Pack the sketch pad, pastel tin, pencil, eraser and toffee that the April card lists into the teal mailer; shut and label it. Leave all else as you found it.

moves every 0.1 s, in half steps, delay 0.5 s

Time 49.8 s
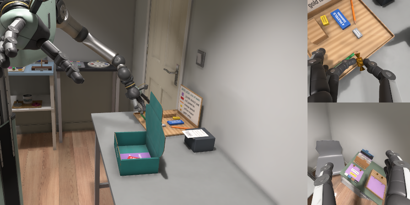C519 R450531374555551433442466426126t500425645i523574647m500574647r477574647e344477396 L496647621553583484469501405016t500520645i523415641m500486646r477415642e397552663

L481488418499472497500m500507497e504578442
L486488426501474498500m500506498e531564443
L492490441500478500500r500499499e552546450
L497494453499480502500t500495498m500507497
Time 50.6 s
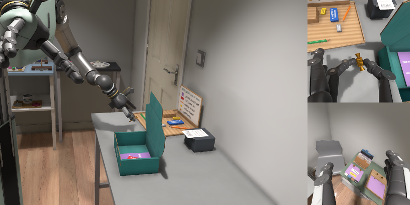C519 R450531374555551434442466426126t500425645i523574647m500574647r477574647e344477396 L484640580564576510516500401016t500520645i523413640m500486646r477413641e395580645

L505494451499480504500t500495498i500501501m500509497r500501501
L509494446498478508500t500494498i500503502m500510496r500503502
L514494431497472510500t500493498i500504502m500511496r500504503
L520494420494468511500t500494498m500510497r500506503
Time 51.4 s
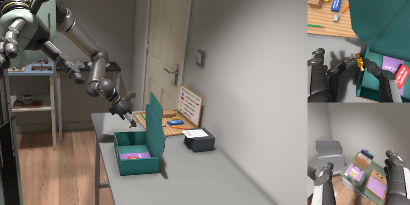C519 R450531374555551434442466426126t500425645i523574647m500574647r477574647e344477396 L487639558552581526545499411015t500520645i523415642m500487646r477415641e436578621

L530524440490476511500i500495497r500494497
L522542452493480508500t500495498m500507497r500494497
L509564478497490503500i500498499m500509496r500497499
L501570496t500494498i500501501m500510496r500501501
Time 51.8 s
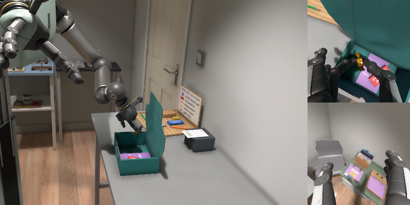C519 R450531373555551434442466426126t500425645i523574647m500574647r477574647e344477396 L493639540536588530565499424015t500520645i523419644m500487647r477421644e439585598

L499560504t500493498i500504502m500511496r500504502
L499544504t500492497i500505502m500512495r500503501
L499532504i500504502r500502501
L499520504t500495498i500501500m500507497
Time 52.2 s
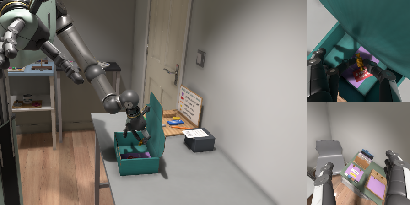C519 R450531373555551434442466426126t500425645i523574647m500574647r477574647e344476396 L498646530525592530576501434016t500520645i523415642m500486646r477416642e435589581

L499508502t500499500i500498499m500501500r500499500
Lt500501500i500497499m500499500
Lt500501500
Lt500502500m500500499
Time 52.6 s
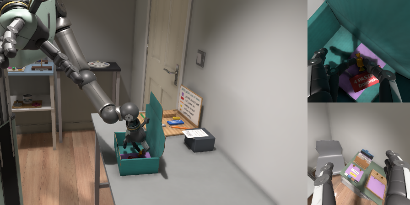C519 R450531374555551434442466426126t500425645i523574647m500574647r477574647e344476396 L497660530525592530576501434015t500519645i523420644m500487646r477418643e425594571

Lt500502500m500499500
Lt500505500m500496500
Lt500507500i500491495m500491500r500491494
Lt500505500i500488492m500492500r500488492
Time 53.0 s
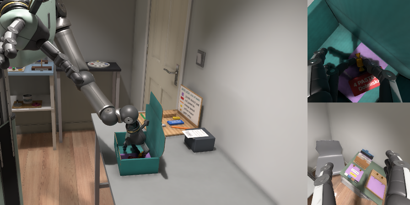C519 R450531373555551434442466426126t500425645i523574647m500574647r477574647e344476396 L498661530525592530575501434018t500520645i523417643m500485647r477417643e424595570

Lt500502500i500488492r500487492
Lt500499500r500488491
Lt500499500i500495496r500491493
Li500495496
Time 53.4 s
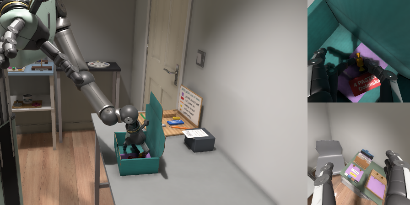C519 R450531373555551434442466426126t500425645i523574647m500574647r477574647e344476396 L498661530525592530575501434025t500524645i523415642m500482646r477416643e424595570

hold
hold
Li500496497r500499499
Li500496497
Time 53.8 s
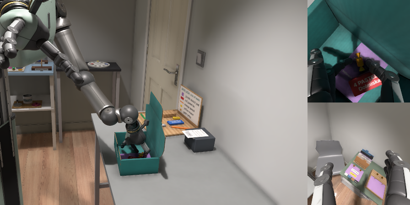C519 R450531373555551434442466426126t500425645i523574647m500574647r477574647e344476396 L498661530525592530575501434032t500526645i523406636m500476646r477402633e424595570

L499500504i500496497
Li500496496
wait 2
L499480504
L499460504
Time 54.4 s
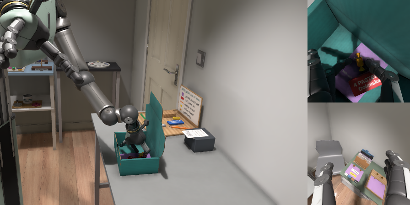C519 R450531373555551434442466426126t500425645i523574647m500574647r477574647e344476396 L498661530525592530575501434032t500526645i523401632m500476646r477398630e424595570

L499436502
L498418508t500502500m500498500
L486422529505508497500
L471440556511516497500
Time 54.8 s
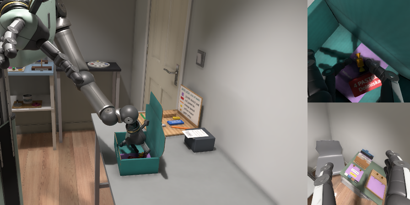C519 R450531373555551434442466426126t500425645i523574647m500574647r477574647e344476396 L498661530525592530575501434032t500526645i523398629m500476646r477398629e425594571

L457466579516522495500
L451488591517526493500
L451496598519528494500
L457496598521526494500
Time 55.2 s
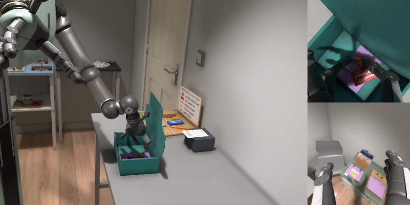C519 R450531373555551434442466426126t500425645i523574647m500574647r477574647e344476396 L498646531527592530575500433033t500527645i523397629m500475646r477398629e436588583

L469498599520524492500
L479500603520522492500
L492502602520520492500
L502502602518516489500
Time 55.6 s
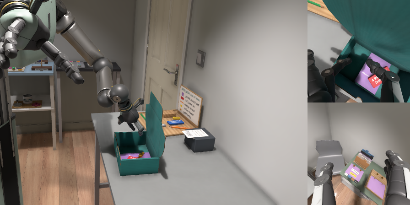C519 R450531374555551434442466426126t500425645i523574647m500574647r477574647e344477396 L489640548538586535561505421036t500528645i523397629m500474646r477398629e441580608

L515504602518514489500
L524504599515512492500
L533504591515510494500
L541506585514510496500
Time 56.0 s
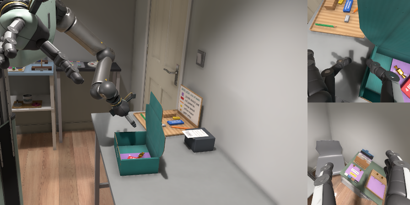C519 R450531374555551434442466426126t500425645i523574647m500574647r477574647e344477396 L483639570550577539546515413036t500528645i523397629m500474646r477398629e441569627

L549504575511508497500
L548504564509506499500
L555502558508506501500
L560504560508504502500e439528512
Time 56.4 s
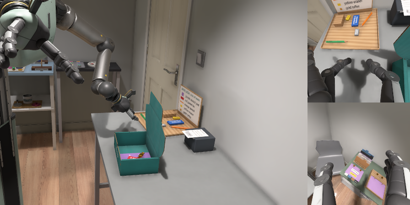C519 R450531374555551434442466426126t500425645i523574647m500574647r477574647e344477396 L488640592559568543538523411036t500528645i523397629m500474646r477398629e435562640

L567504566507504504500e455524502
L571502565507504504500e473522493
L573502566506502506500e492522485
L573502566506502506500
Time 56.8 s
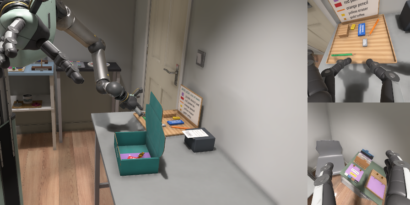C519 R450531374555551434442466426126t500425645i523574647m500574647r477574647e344477396 L498641606562564545534530411036t500528645i523397629m500474646r477398629e423567645

L575500567506502508500
L577500565507502511500
L574500562507500511500
L573498560506500508500
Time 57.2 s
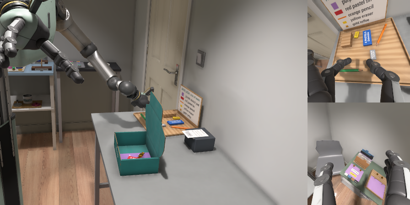C519 R450531374555551434442466426126t500425645i523574647m500574647r477574647e344477396 L513642620562563547530536412036t500528645i523397629m500474646r477398629e413572646

L565496553506500508500e557488468
L546496538504500506500
L528496524503500503500
L510498509
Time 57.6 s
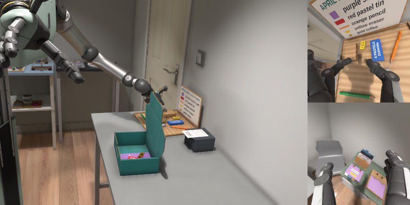C519 R450531374555551434442466426126t500425645i523574647m500574647r477574647e344477396 L531643637557565551526544414036t500528645i523397629m500474646r477398629e420577638

hold
L497498501
hold
L499502502
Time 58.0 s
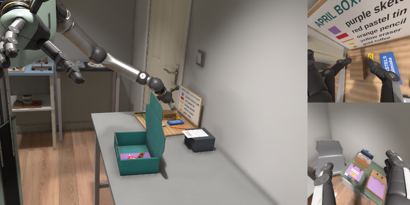C519 R450531374555551434442466426126t500425645i523574647m500574647r477574647e344477396 L544644647553567553524548416036t500528645i523397629m500474646r477398629e430575632

L504514508
L508528513500502500500
L511540516
L511542518499500502500
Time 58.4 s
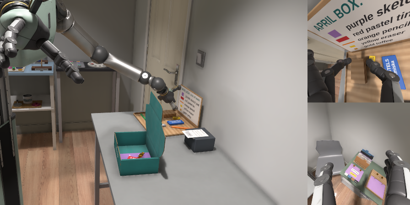C519 R450531374555551434442466426126t500425645i523574647m500574647r477574647e344477396 L545644648553566553524549416036t500528645i523397629m500474646r477398629e430574632

L504536512
L500526506
L499524502
L500518500
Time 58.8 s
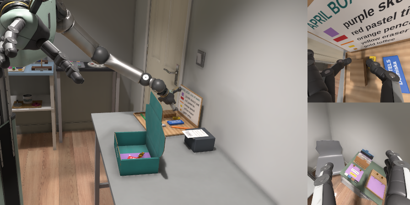C519 R450531374555551434442466426126t500425645i523574647m500574647r477574647e344477396 L547648650553567553523549416036t500528645i523397629m500474646r477398629e433575628

hold
L496504501
hold
hold
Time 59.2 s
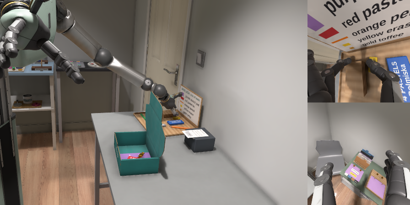C519 R450531374555551434442466426126t500425645i523574647m500574647r477574647e344477396 L548657652552567553522549416036t500528645i523397629m500474646r477398629e437576622

L480502496t500502501
L466504489498500499500
L459504484t500503501e463508534
L458504482
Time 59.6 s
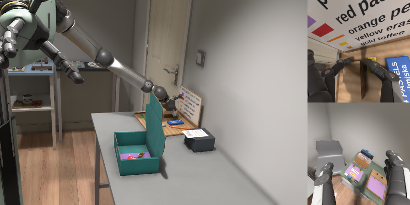C519 R450531374555551434442466426126t500425645i523574647m500574647r477574647e344477396 L548658652552567552523548415035t500527644i523397629m500474646r477398629e438576621

L456504479497502501500t500505501
L454506479
L458500482498500499500t500502500
L459498482496500499500
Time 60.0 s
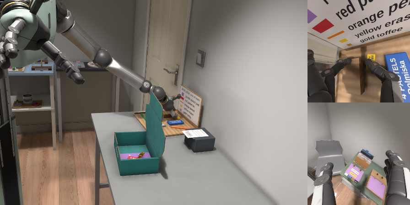C519 R450531374555551434442466426126t500425645i523574647m500574647r477574647e344477396 L545658650553567552523547415033t500525644i523397629m500474646r477398629e432578626

L460500481493500496500t500499500
L460502481491500495500t500499500
L461502479490502492500
L462500481488502492500t500499500e464494526
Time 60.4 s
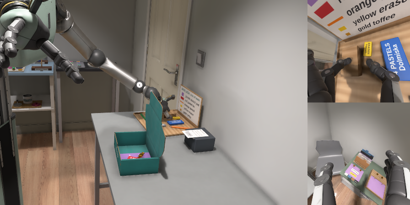C519 R450531374555551434442466426126t500425645i523574647m500574647r477574647e344477396 L536659646553568551522546414037t500529645i523397629m500474646r477398629e424579632

L470492484490502492500
L478480489491502495500
L484474484485500493500
L489470482480498491500
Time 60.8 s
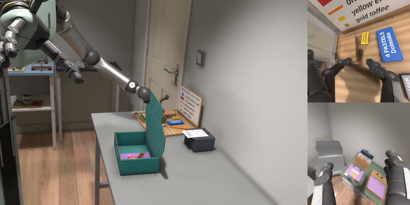C519 R450531374555551434442466426126t500425645i523574647m500574647r477574647e344477396 L527659641555569547524541412036t500528645i523397629m500474646r477398629e415580637

L489478475472496489500e463508505
L490486473470496488500e458520494
L490492478474498489500e460526487
L492492485482498492500e466524482
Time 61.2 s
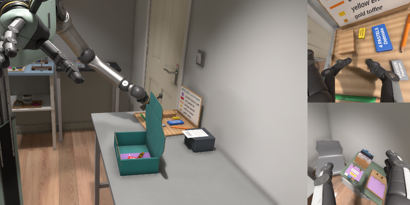C519 R450531374555551434442466426126t500425645i523574647m500574647r477574647e344477396 L522656638560569541525533409036t500528645i523397629m500474646r477398629e408578642

L496496492491498495500e481514487
L499498497
hold
hold
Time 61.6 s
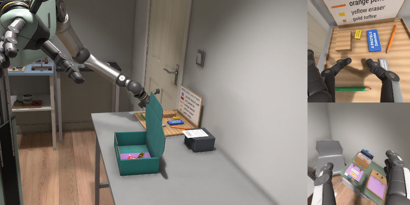C519 R450531374555551434442466426126t500425645i523574647m500574647r477574647e344477396 L520652632565571528529511405036t500528645i523397629m500474646r477398629e400582642

hold
hold
hold
L498500499
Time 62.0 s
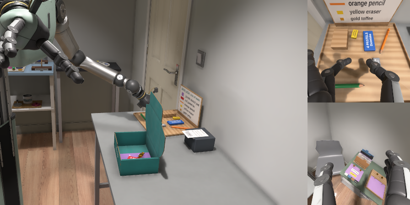C519 R450531374555551434442466426126t500425645i523574647m500574647r477574647e344477396 L519652631567571524530505405036t500528645i523397629m500474646r477398629e397583640

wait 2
L498498499
hold
L507498498499500497500
L521498494497500495500
L543498491498502493500
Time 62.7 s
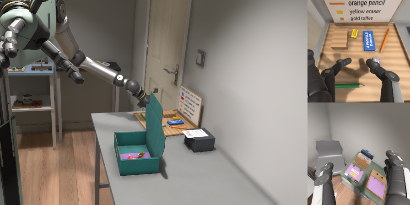C519 R450531374555551434442466426126t500425645i523574647m500574647r477574647e344477396 L519652631566571524530505405036t500528645i523397629m500474646r477398629e397583640

L565496488497502489500
L579494484496502486500e556510464
L585494484496502486500e564506460
L585494484497500484500e567506455
L584496481497502484500e569504449
L578498486498502487500e567498448
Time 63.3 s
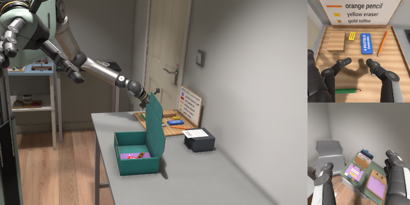C519 R450531374555551434442466426126t500425645i523574647m500574647r477574647e344477396 L526652629570568523529502404036t500528645i523397629m500474646r477398629e403586636

L568504493497500489500e567492448
L553514499498500493500e562488453
L538522506
L521526507
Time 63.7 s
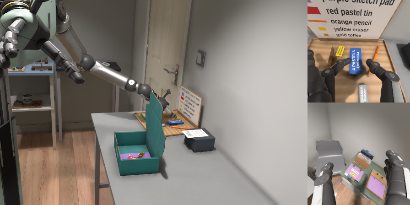C519 R450531374555551434442466426126t500425645i523574647m500574647r477574647e344477396 L546651625577561520528496404036t500528645i523397629m500474646r477398629e418587626

L505522504
L497514503
hold
hold
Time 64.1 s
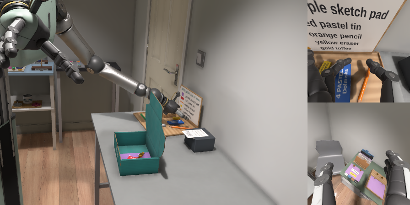C519 R450531374555551434442466426126t500425645i523574647m500574647r477574647e344477396 L559653623581556519527493404036t500528645i523397629m500474646r477398629e428585618

hold
hold
L498502499
L498504499
